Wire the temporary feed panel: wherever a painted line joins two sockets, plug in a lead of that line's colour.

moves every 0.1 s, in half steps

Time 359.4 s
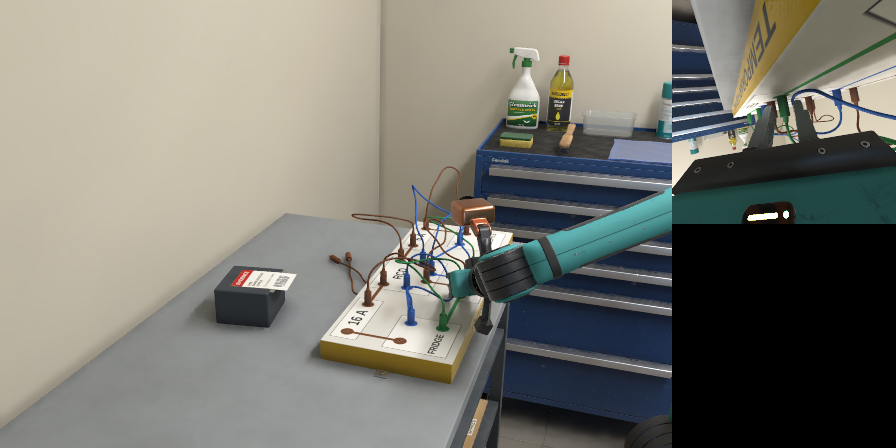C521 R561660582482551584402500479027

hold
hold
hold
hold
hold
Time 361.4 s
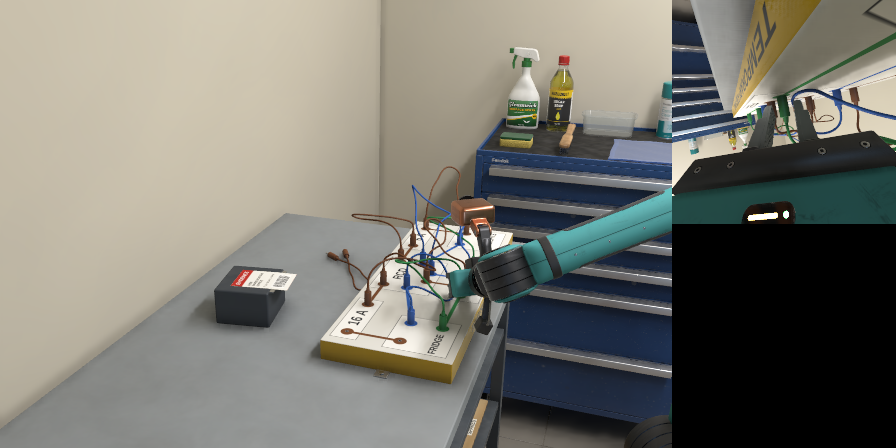C521 R561660582482551584402500479027

hold
hold
hold
hold
hold
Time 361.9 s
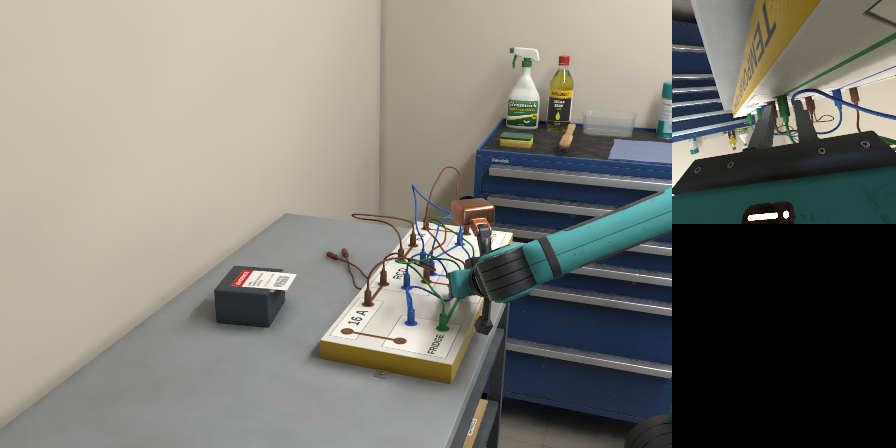C521 R561660582482551584402500479027

hold
hold
hold
hold
hold
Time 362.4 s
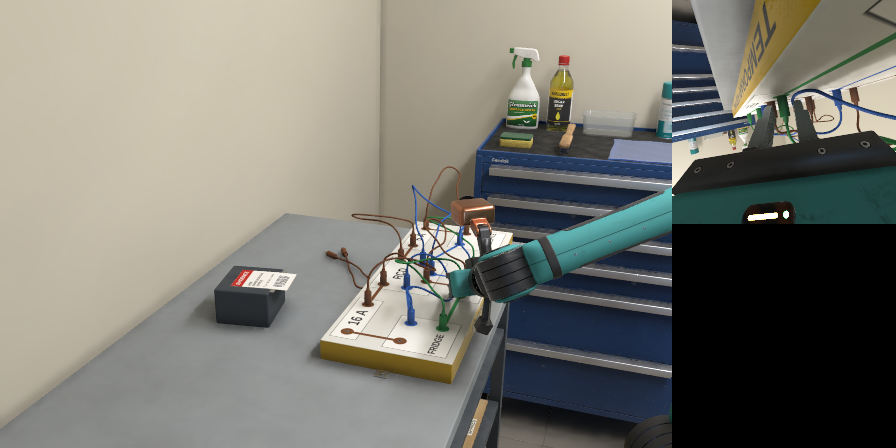C521 R561660582482551584402500479027

hold
hold
hold
hold
hold
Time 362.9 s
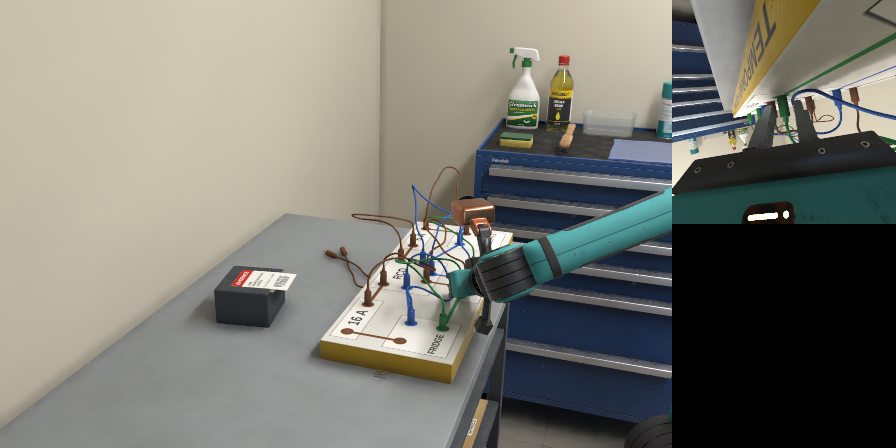C521 R561660582482551584402500479027

hold
hold
hold
hold
hold
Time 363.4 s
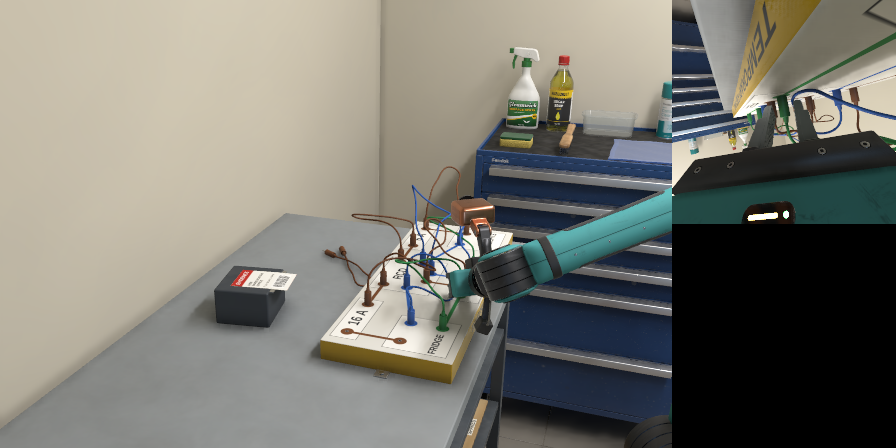C521 R561660582482551584402500479027

hold
hold
hold
hold
hold
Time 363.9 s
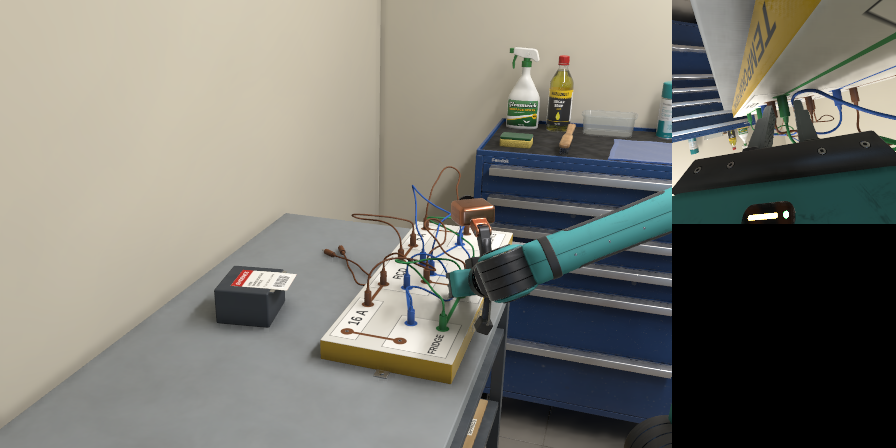C521 R561660582482551584402500479027

hold
R502492494
R504486487
R506472475498498499500
R509458465496494501503
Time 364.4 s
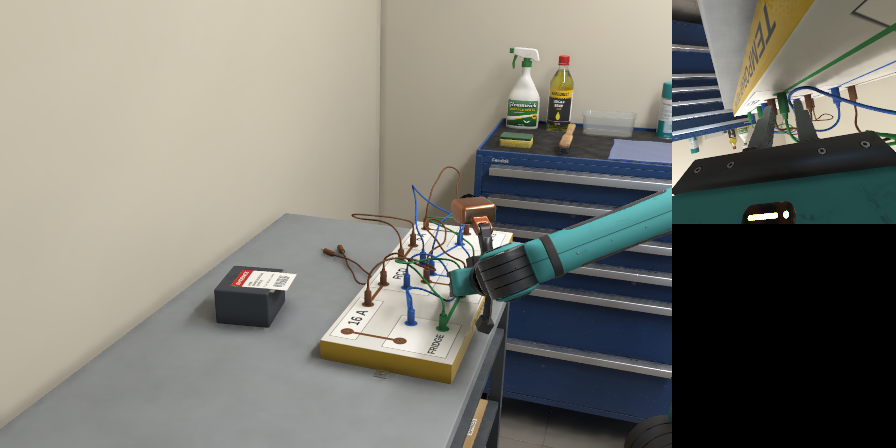C521 R562658580482551584402500479027

R510434463490482499500
R511414468484470497505
R507396479480456491500
R504384489474446489504
R501380496475440488500
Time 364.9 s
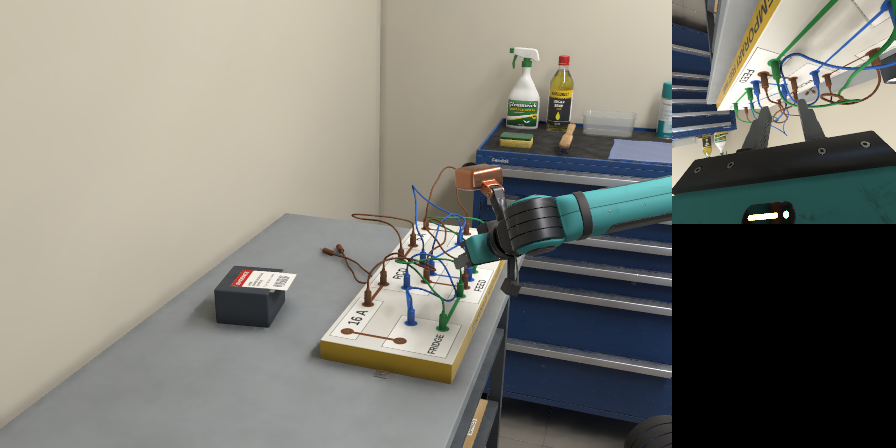C521 R563641574467562571410501457038

R500382500475438486500
R495398509478440484500
R487416521480442483500
R476436536483444482500
R464458551485446482503
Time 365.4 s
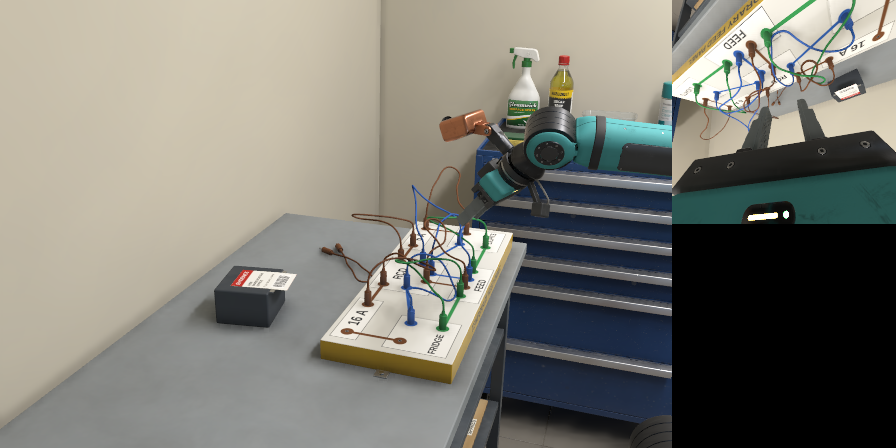C521 R561620577451578540437501422038

R458474564487448481500
R449488580488444477500
R442492595490440473500
R434498605490436472500
R433498609493434468500
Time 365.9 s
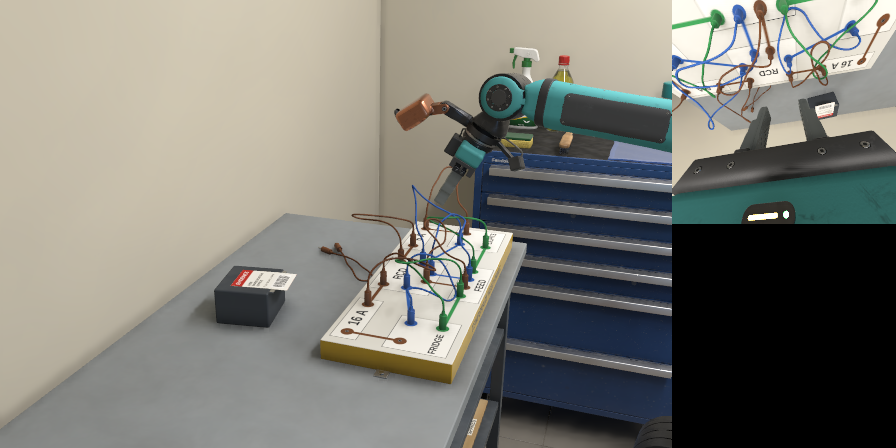C521 R550617594456589512475501403041

R433498609496432467500
R435498609498432468500
R435498607502434467500
R435498607506434468500
R434498607511434468500
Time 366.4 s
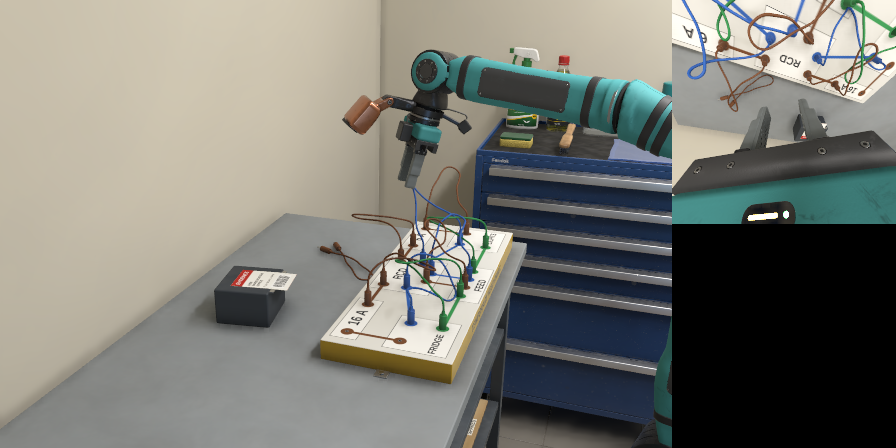C521 R535616618478597495525501403041

R434498607512434468500
R435502603516434470500
R436510599519434473500
R440528592521434475500
R445548583525436476500
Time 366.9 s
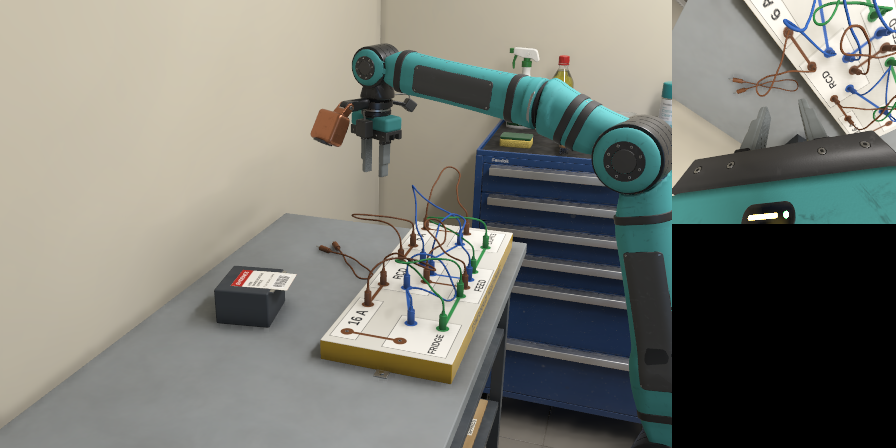C521 R520618640501600501569501428041

R452568575526436479500
R457582568529434482500
R460592565530434485500
R459596562532434487500
R456592564532434492500
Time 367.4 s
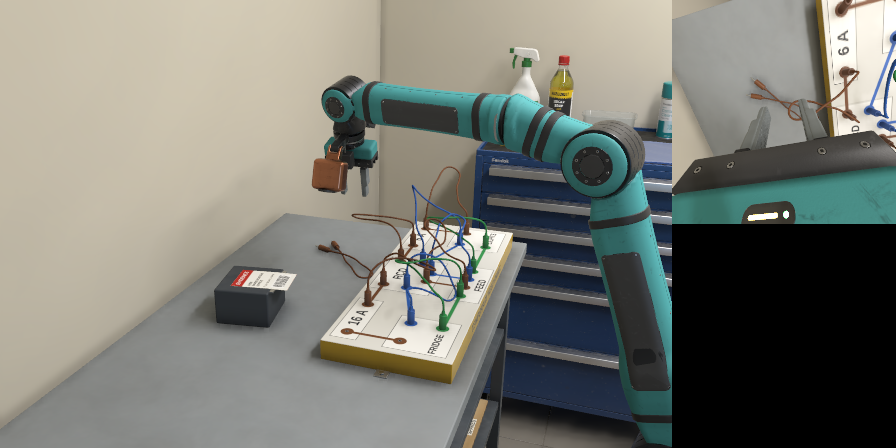C521 R511634655508597522593500464041

R452582569533434494500
R454568569532440500500
R455560565527448500500
R466552552520460502500
R476548536514474502500
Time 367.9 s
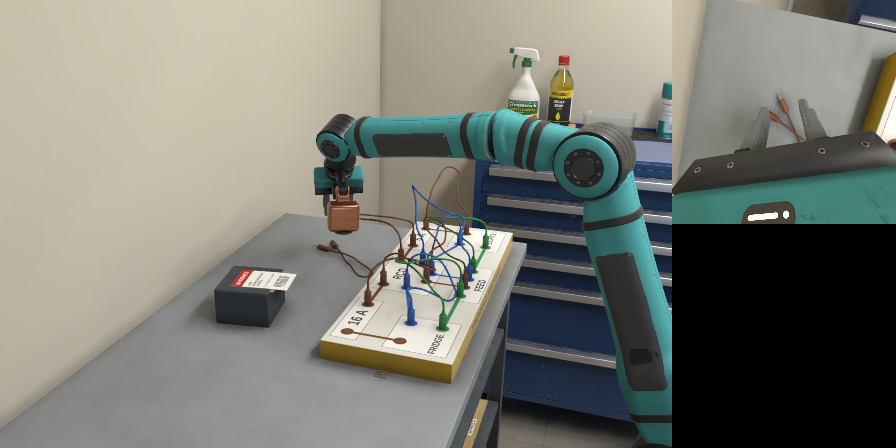C521 R500653670495589545599499512041

R488538517508486502500
R496526507
R500514500
hold
hold
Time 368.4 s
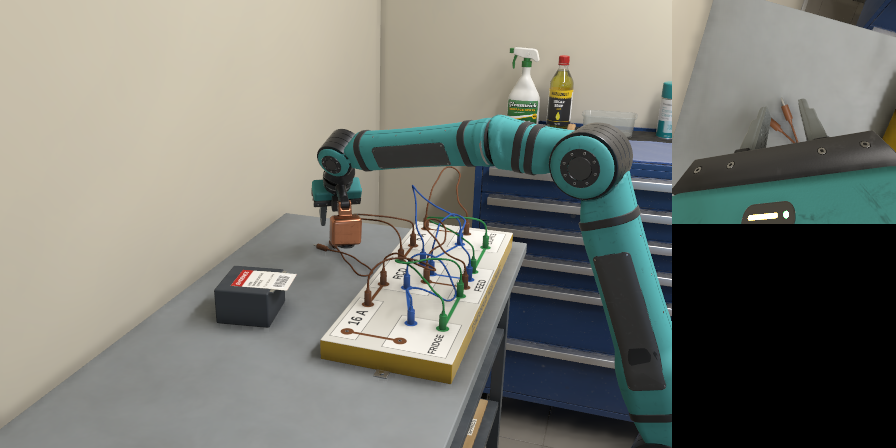C521 R498659673492587548598500518041

hold
hold
hold
R501496496
R502494494
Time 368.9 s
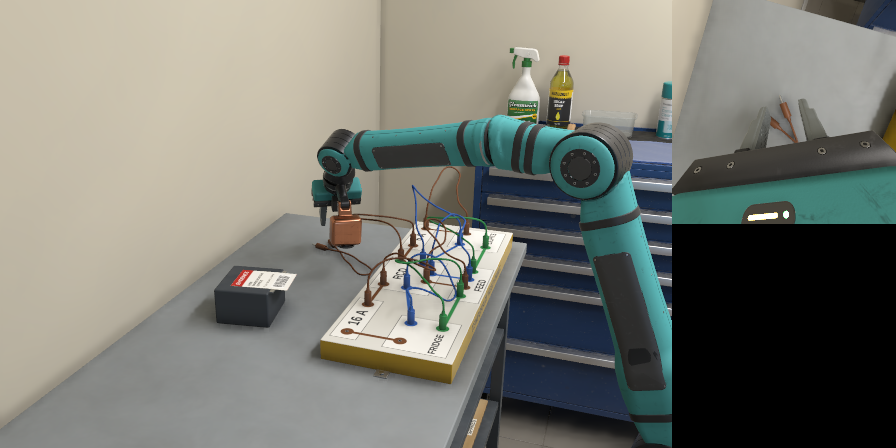C521 R498659673492587548598500518041

hold
hold
hold
hold
hold
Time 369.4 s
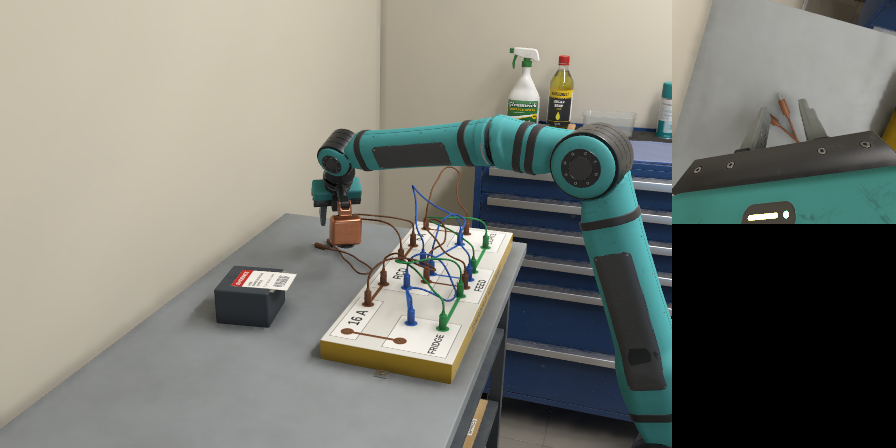C521 R498659672492587548598500518041

hold
hold
R498508506502492501494
R492522512502484501487
R487540519500476500500
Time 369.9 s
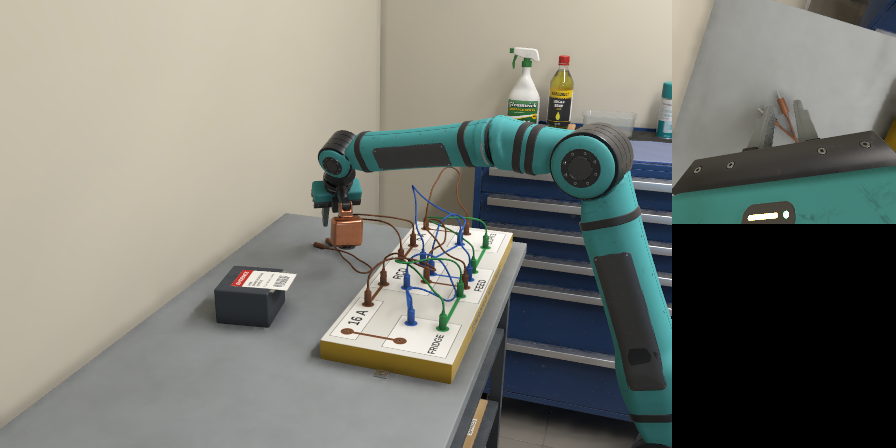C521 R497660673490587548598500521028

R485552520500474500500
R489554515500480500500
R495550509
R499536502
R503522499
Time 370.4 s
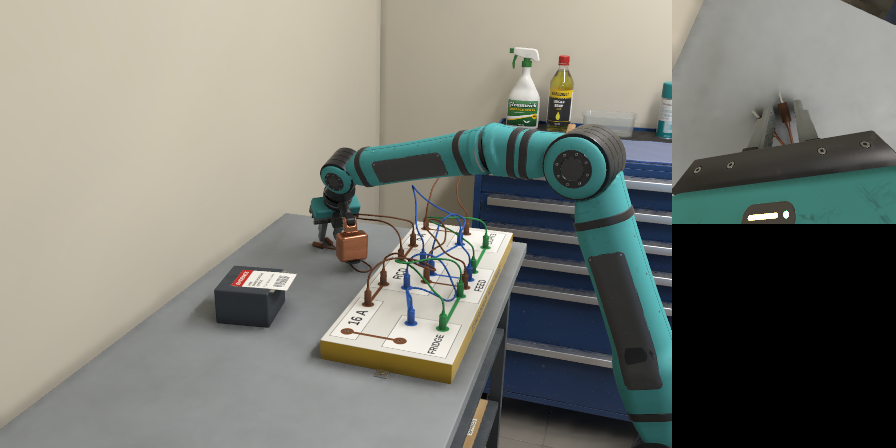C521 R495671676484587546594500533028

R503508499
R503500499
hold
R501498498499500502473
hold
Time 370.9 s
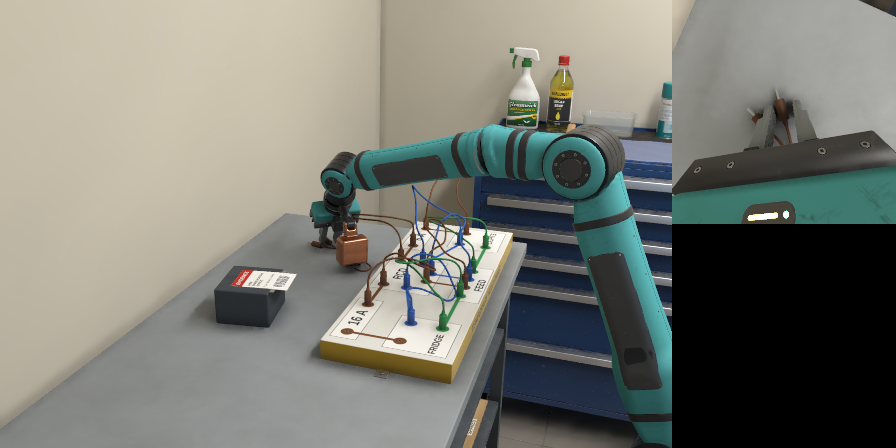C521 R495673676484587546594500533015

hold
R503496499
hold
hold
R501478498
R500456500
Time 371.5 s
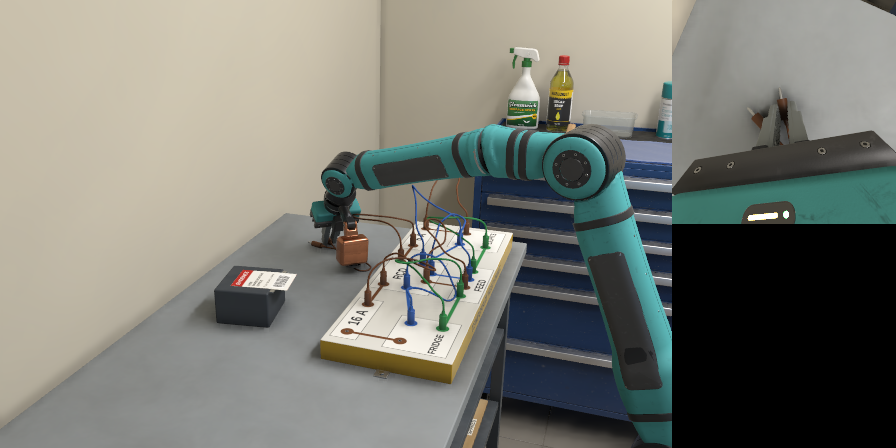C521 R495673677483587546594500533012

R501414504497506503500
R501382511492514506500
R496350520488522511500
R491336527485526514500
R488328532484530518500
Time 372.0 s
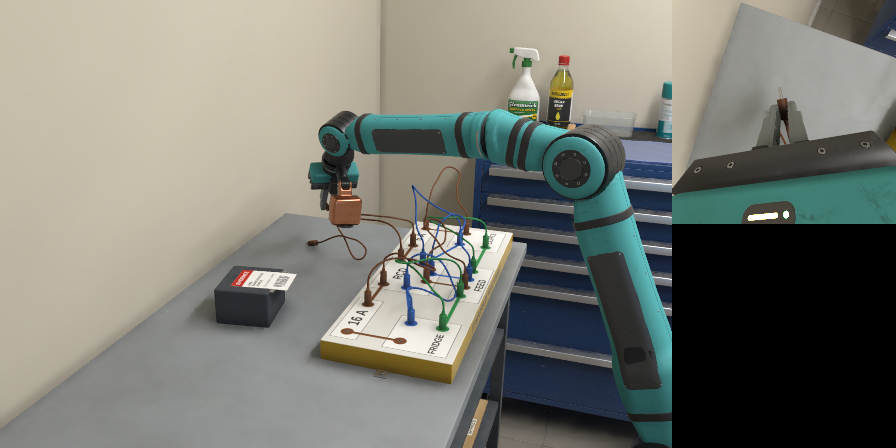C521 R494648680484589542597507523012

R487324534485532520500
R488322532486534523500
R488324530488534525500
R494330523489534526500
R500340519489534528500
